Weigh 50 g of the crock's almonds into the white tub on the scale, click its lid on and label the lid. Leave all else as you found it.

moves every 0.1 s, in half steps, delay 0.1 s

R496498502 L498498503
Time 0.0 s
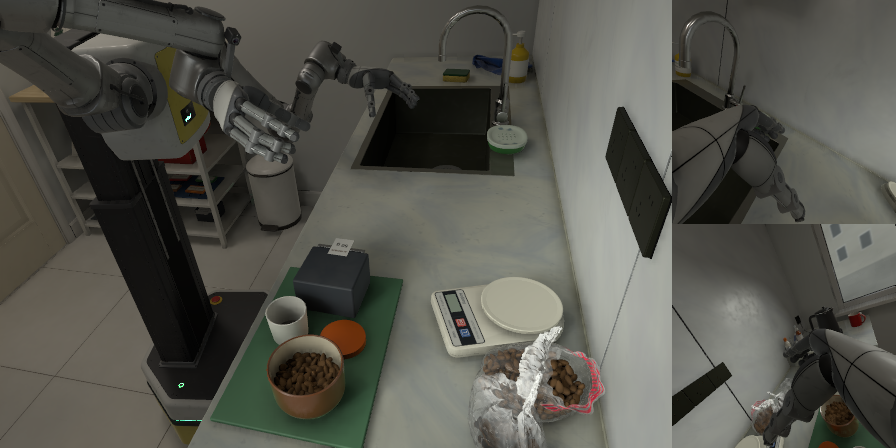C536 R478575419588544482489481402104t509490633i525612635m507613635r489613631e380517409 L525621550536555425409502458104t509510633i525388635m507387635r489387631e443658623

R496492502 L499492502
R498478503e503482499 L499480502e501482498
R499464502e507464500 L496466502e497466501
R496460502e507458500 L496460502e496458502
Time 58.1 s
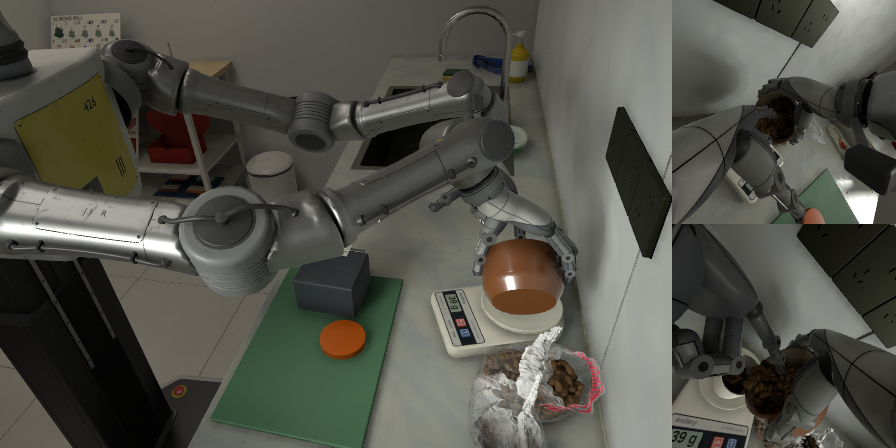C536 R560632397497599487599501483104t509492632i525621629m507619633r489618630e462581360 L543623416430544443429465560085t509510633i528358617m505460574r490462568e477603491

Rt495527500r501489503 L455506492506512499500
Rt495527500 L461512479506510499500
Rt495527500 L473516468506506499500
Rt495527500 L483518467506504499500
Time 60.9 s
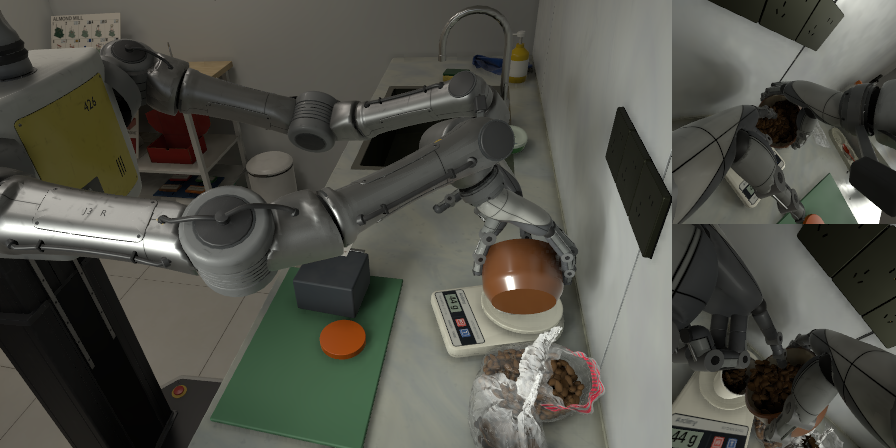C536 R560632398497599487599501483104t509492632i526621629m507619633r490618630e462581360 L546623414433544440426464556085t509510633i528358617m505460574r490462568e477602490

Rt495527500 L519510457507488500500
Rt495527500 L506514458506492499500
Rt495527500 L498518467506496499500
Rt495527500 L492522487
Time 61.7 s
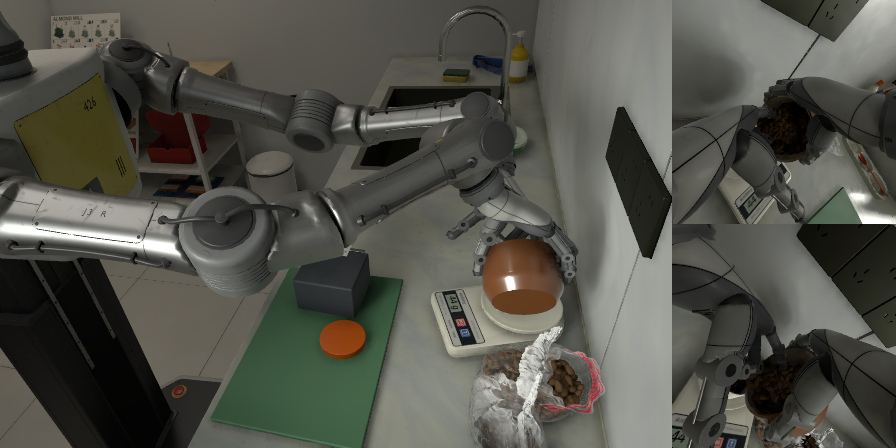C536 R560632397497599487599501483104t509492632i526621629m507619633r490618630e462581359 L550632407437548439423461550085t509510633i528358617m505460574r490462568e478598480

Rt495527500 L477508523500506500500
Rt495527500 L476504525500506500500
Rt495527500 L478498526503506499500
Rt495527500 L485492523507506500500e505482511
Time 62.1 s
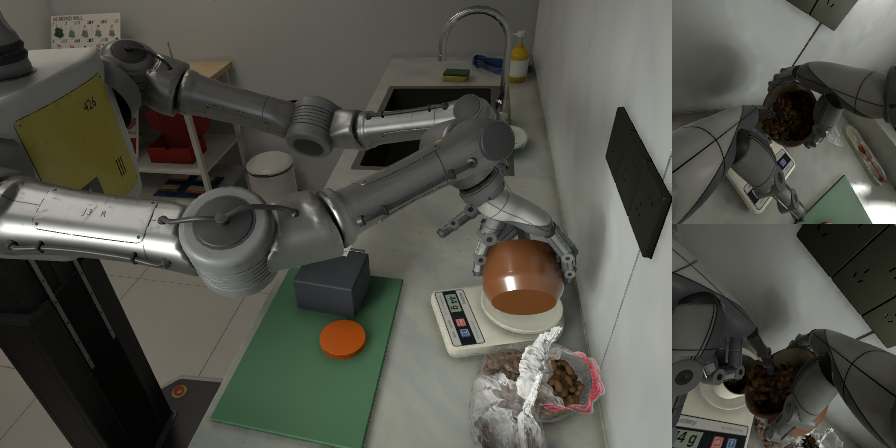C536 R560632397497599487599501483104t509492632i526621629m507619633r490618630e462581359 L546634412434548442425461553085t509510633i528357617m505460574r490462568e477603485

Rt495527500 L488488521509504501500
Rt495527500 L490480519507504500500
Rt495527500 L489474517
Rt495527500 L488466507496504499500
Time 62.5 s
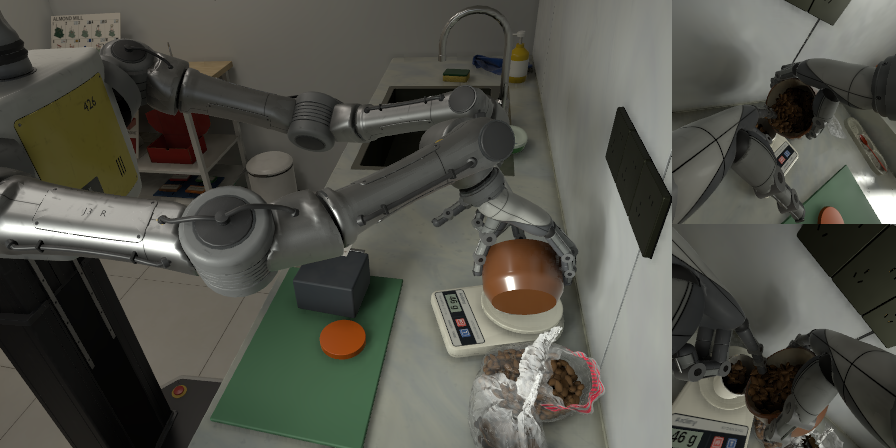C536 R560632397497599487599501483104t509492632i526621629m507619633r490618630e462581360 L545631417433552447426459553085t509510633i528357617m505460574r490462568e477602490

Rt495527500 L488464500487502501500
Rt495527500 L490464493482502502500
Rt495527500 L492472490482500502500
Rt495527500
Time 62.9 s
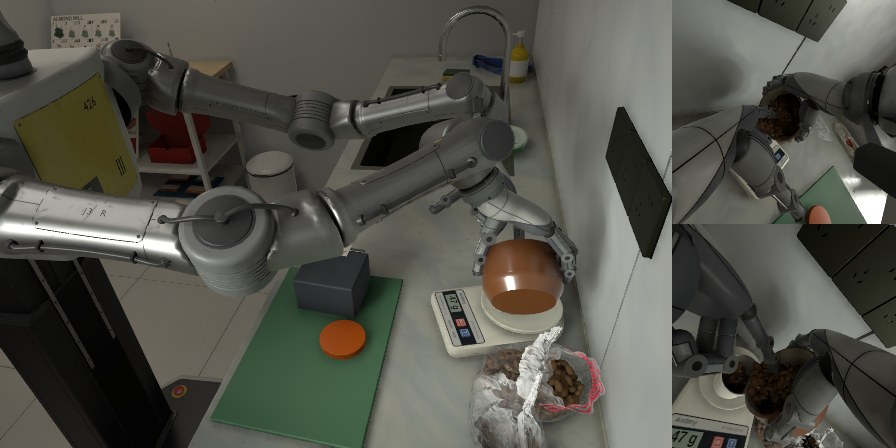C536 R560632397497599487599501483104t509492632i526621629m507619633r490618630e462581360 L544624416431546443427463558085t509510633i528357617m505460574r490462568e477603492

Rt495527500 L494494498
Rt495527500
Rt495527500
Rt495527500 L496500499
Rt495527500 L497510493506500499500
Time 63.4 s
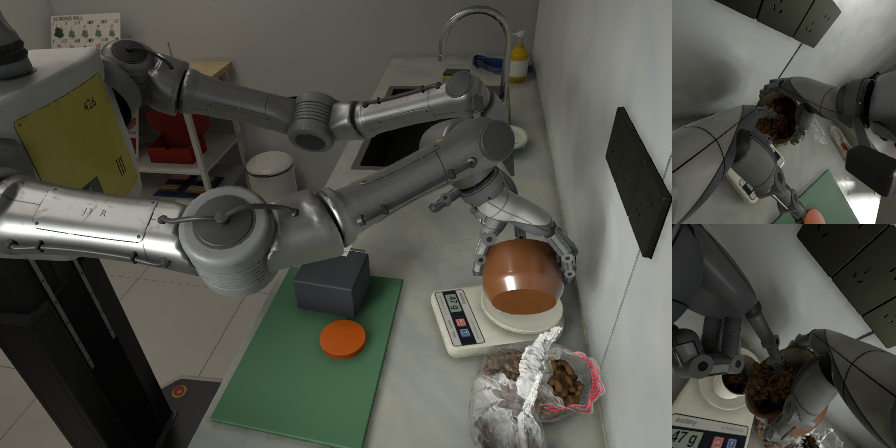C536 R560632397497599487599501483104t509492632i526621629m507619633r490618630e462581360 L544623416431544442427465559085t509510633i528357617m505460574r490462568e477603492

Rt495527500 L497520486511500498500
Rt495527500 L498530482516498498500
Rt495527500 L498536482518498498500
Rt495527500 L498530489514498497500
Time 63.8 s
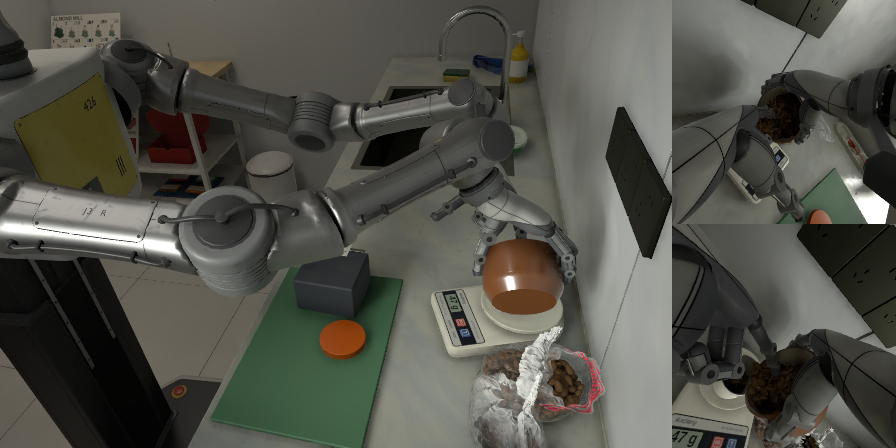C536 R560632397497599487599501483104t509492632i526621629m507619633r490618630e462581360 L544628413432548445427461556085t509510633i528357617m505460574r490462568e477602489

Rt495527500 L497522498508498498500
Rt495527500 L496520502507500500500
Rt495527500 L495516504506500499500
Rt495527500 L495504508
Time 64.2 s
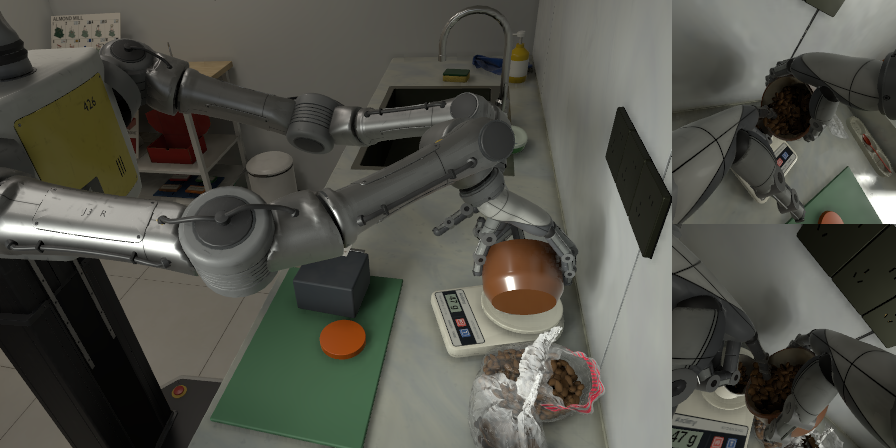C536 R560632397497599487599501483104t509492632i526621629m507619633r490618630e462581360 L545635412433553448426457552085t509510633i528357617m505460574r490462568e477601486

Rt495527500 L496496514
Rt495527500 L496492517
Rt495527500 L496490517
Rt495527500 L496490517
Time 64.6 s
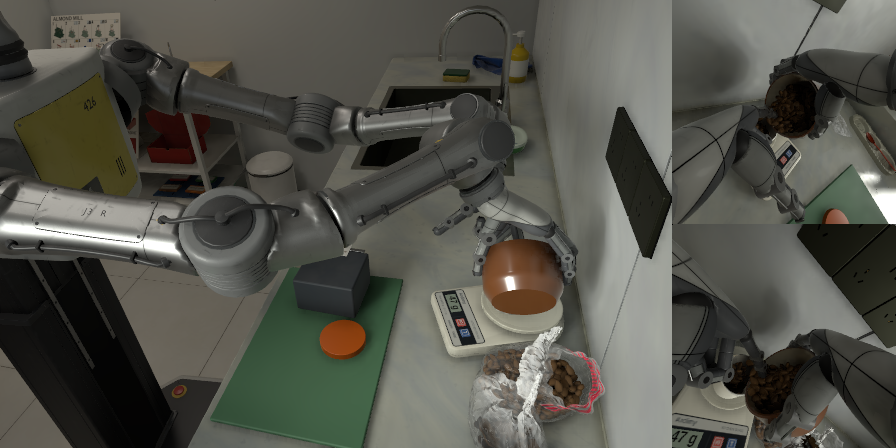C536 R560632397497599487599501483104t509492632i526621629m507619633r490618630e462581360 L545635415433554449426457552085t509510633i528357617m505460574r490462568e477602487

Rt495527500 L497488515
Rt495527500 L493478510497502501500
Rt495527500 L489466505493502500500
Rt495527500 L487458498484502502500
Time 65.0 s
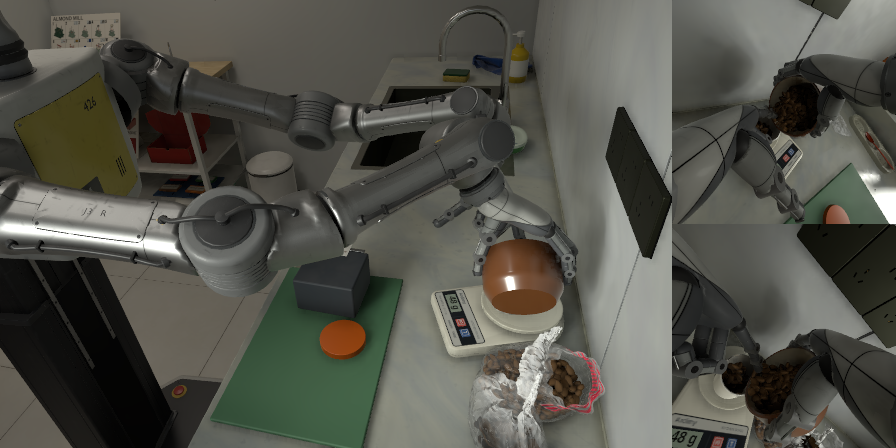C536 R560632397497599487599501483104t509492632i526621629m507619633r490618630e462581360 L546633418433553449426457552085t509510633i528357617m505460574r490462568e477602489

Rt495527500 L488456492479502503500
Rt495527500 L488464490480502501500
Rt495527500 L489476491484500502500
Rt495527500 L493488496492500502500
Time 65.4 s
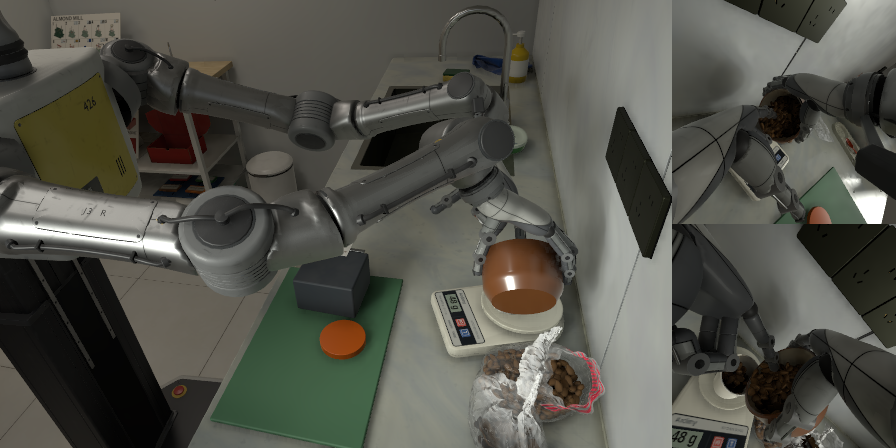C536 R560632397497599487599501483104t509492632i526621629m507619633r490618630e462581360 L544624416432546443427464558085t509510633i528357617m505460574r490462568e477603491

Rt495527500
Rt495527500
Rt495527500 L493496500
Rt495527500
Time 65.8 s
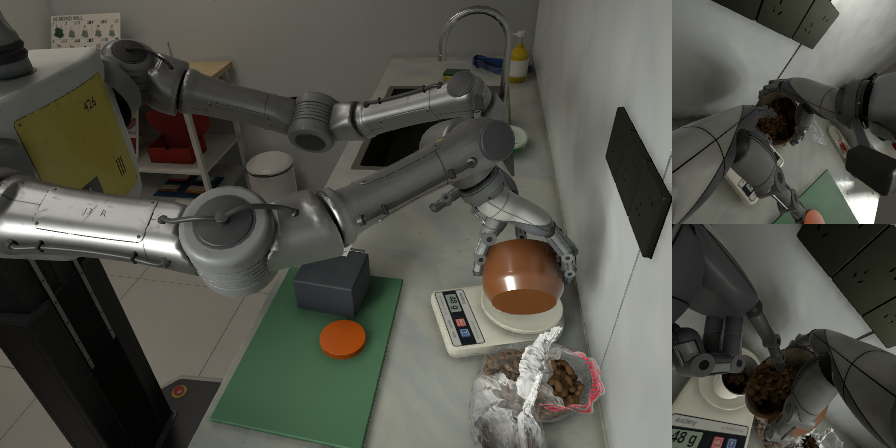C536 R560632397497599487599501483104t509492632i526621629m507619633r490618630e462581360 L544623416431543442428465560085t509510633i528357617m505460574r490462568e477603491

Rt495527500
Rt495527500 L494500498503500499500
Rt495527500 L491512492508502498500
Rt495527500 L487522487513502499500
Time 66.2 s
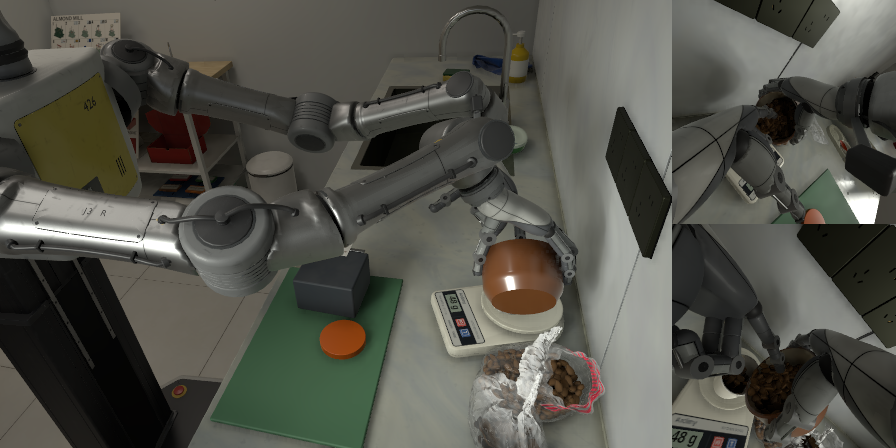C536 R560632397497599487599501483104t509492632i526621629m507619633r490618630e462581360 L543624415431544443428464559085t509510633i528357617m505460574r490462568e477604491

Rt495527500 L487532484517502497500
Rt495527500 L485536486518502498500
Rt495527500 L489530491516502498500
Rt495527500 L492524497509500497500
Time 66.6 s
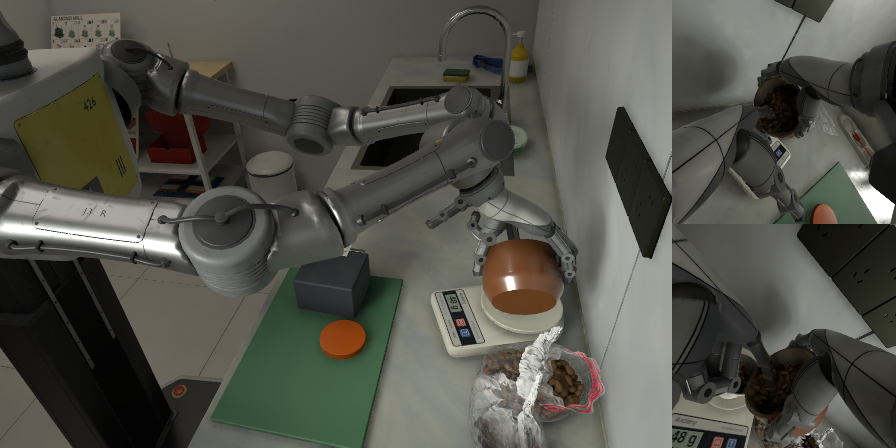C536 R560632397497599487599501483104t509492632i526621629m507619633r490618630e462581360 L542631412431551450428458556085t509510633i528357617m505460574r490462568e477604488

Rt495527500 L493520503507500497500
Rt495527500 L496516507
Rt495527500 L498506511
Rt495527500 L497496515
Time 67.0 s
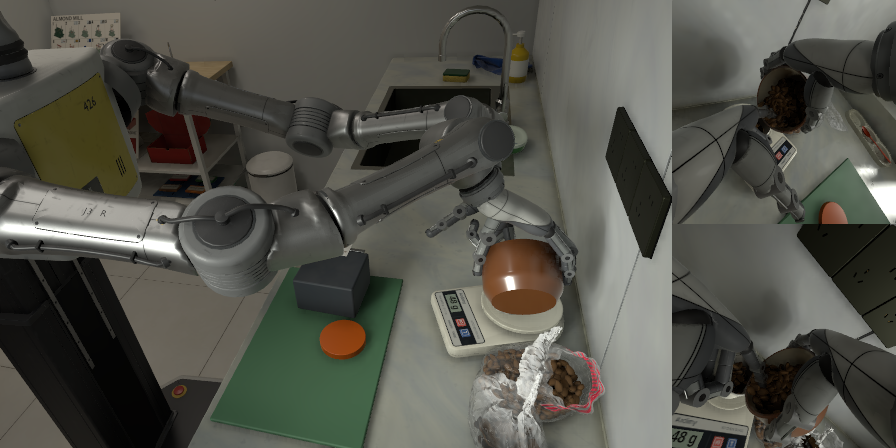C536 R560632397497599487599501483104t509492632i526621629m507619633r490618630e462581360 L542636413431554452428457555085t509510633i528357617m505460574r490462568e476604487

Rt495527500 L500490519
Rt495527500 L500488519502498501500
Rt495527500 L500488519
Rt495527500 L499488516500500500500
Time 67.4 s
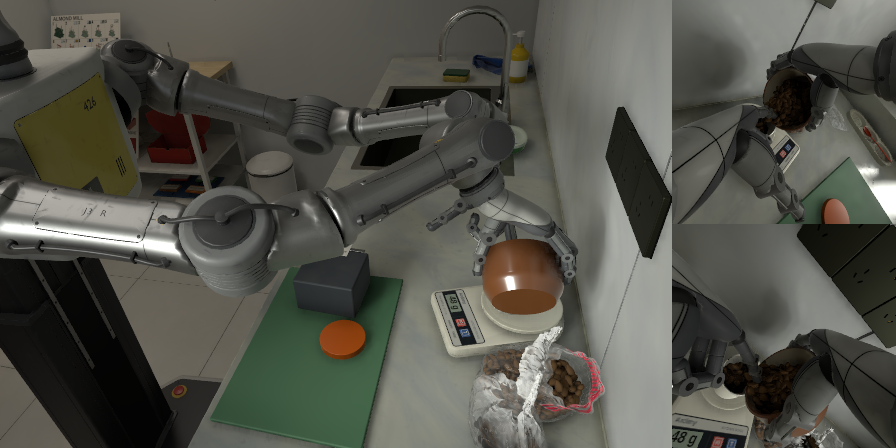C536 R560632397497599487599501483104t509492632i526621629m507619633r490618630e462581360 L543634417432554451428457554085t509510633i528357617m505460574r490462568e476604489

Rt495527500 L499478509496500499500
Rt495527500 L498466503493500500500
Rt495527500 L496458495484498502500
Rt495527500 L496458488479498503500
